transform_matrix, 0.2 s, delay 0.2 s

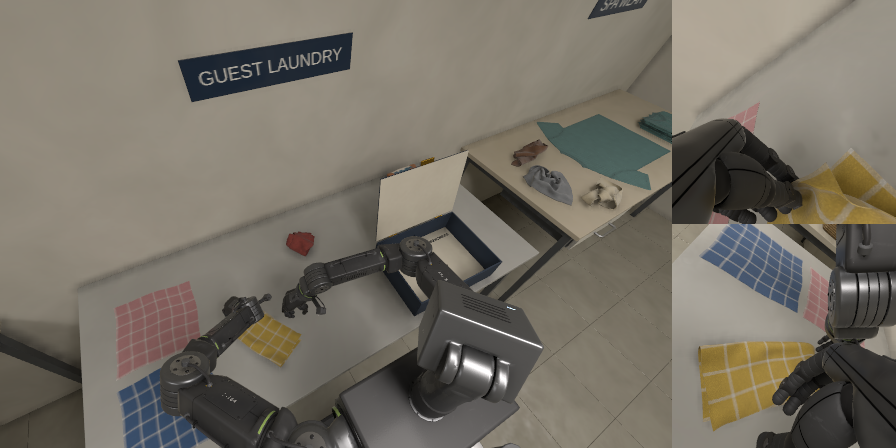R 443 90 172, -6 -16 -98, 33 93 -17, 24, tips 13 21 105, 17 58 105, 4 57 105, -10 58 102, -23 59 91. L 591 259 58, 4 2 -100, -90 -44 -5, 0, tips 13 -37 105, 18 -47 107, 3 -37 105, -11 -38 103, -23 -40 92. Base. Camera 51 213 1116, 54 -33 -77, -47 -88 5
right matrix: -0.942 0.332 -0.056 0.443 0.336 0.927 -0.164 0.090 -0.002 -0.174 -0.985 0.172; gripper: 0.024; thumb: 0.013 0.021 0.105; index: 0.017 0.058 0.105; middle: 0.004 0.057 0.105; ring: -0.010 0.058 0.102; little: -0.023 0.059 0.091
left matrix: 0.444 -0.895 0.043 0.591 -0.896 -0.443 0.021 0.259 0.000 -0.048 -0.999 0.058; gripper: 0.000; thumb: 0.013 -0.037 0.105; index: 0.018 -0.047 0.107; middle: 0.003 -0.037 0.105; ring: -0.011 -0.038 0.103; little: -0.023 -0.040 0.092
base: 0.000 0.000 0.000

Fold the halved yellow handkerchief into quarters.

right matrix: -0.942 0.332 -0.056 0.443 0.336 0.927 -0.165 0.091 -0.002 -0.174 -0.985 0.172; thumb: 0.013 0.020 0.104; ring: -0.010 0.057 0.102
left matrix: 0.443 -0.887 0.132 0.560 -0.896 -0.438 0.066 0.243 -0.001 -0.147 -0.989 0.094; thumb: 0.014 -0.053 0.099; index: 0.017 -0.037 0.103; middle: 0.004 -0.035 0.103; little: -0.023 -0.039 0.092
